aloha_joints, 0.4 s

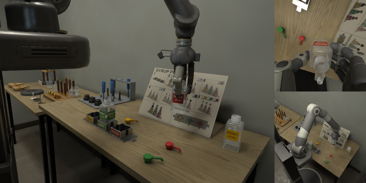R joints -20 38 -28 114 22 40 -74, 556 -25 215, 2 1 -100, 83 56 2, 52, tips 0 -37 175, 30 35 178, 0 38 178, -30 35 178. Torso joints 924. Base. Camera 1 -557 381, 53 82 -23, 84 -54 3
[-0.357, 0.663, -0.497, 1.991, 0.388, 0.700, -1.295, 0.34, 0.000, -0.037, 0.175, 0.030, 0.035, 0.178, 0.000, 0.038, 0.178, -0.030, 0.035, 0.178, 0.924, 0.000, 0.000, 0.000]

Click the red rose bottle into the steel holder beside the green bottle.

[-0.485, 0.590, -0.466, 2.235, 0.543, 0.498, -1.103, 0.24, 0.000, -0.018, 0.170, 0.030, 0.025, 0.176, 0.000, 0.025, 0.176, -0.030, 0.025, 0.176, 0.924, 0.000, 0.000, 0.000]
